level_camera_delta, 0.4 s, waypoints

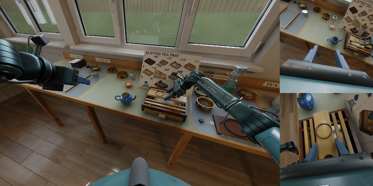R 173 432 505, -58 79 20, 33 0 94, 55. L -230 209 329, 13 67 73, 98 0 -18, 56. Base. Head 0 39. Camera 1317, 0 63 78, 100 0 0

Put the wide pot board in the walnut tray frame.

R499514498501500500490 L500500500 E500500
